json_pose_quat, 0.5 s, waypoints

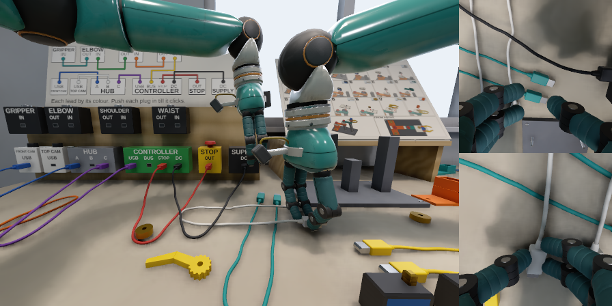R 421 -130 22, 3 -11 -99, 99 13 2, 8, tips 0 -12 144, 12 13 146, -12 13 146. L 520 -56 106, -2 -11 -99, 100 -4 -2, 21, tips 0 20 145, 12 -19 147, -12 -18 146. Base. Head 0 9. Camera 189 0 167, 99 0 -16, 0 -100 0
{"right": {"position": [0.421, -0.130, 0.022], "rotation": [0.049, 0.659, 0.750, -0.032], "gripper": 0.008, "thumb": [0.000, -0.012, 0.144], "index": [0.012, 0.013, 0.146], "middle": [-0.012, 0.013, 0.146]}, "left": {"position": [0.520, -0.056, 0.106], "rotation": [0.033, 0.720, 0.692, -0.046], "gripper": 0.021, "thumb": [0.000, 0.020, 0.145], "index": [0.012, -0.019, 0.147], "middle": [-0.012, -0.018, 0.146]}, "base": [0.000, 0.000, 0.000], "head": [0.001, 0.161]}

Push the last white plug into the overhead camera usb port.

{"right": {"position": [0.367, -0.115, 0.046], "gripper": 0.000, "thumb": [0.000, 0.006, 0.135], "index": [0.012, -0.001, 0.140], "middle": [-0.012, -0.003, 0.139]}, "left": {"position": [0.488, -0.117, 0.107], "index": [0.012, -0.018, 0.147], "middle": [-0.012, -0.019, 0.146]}}
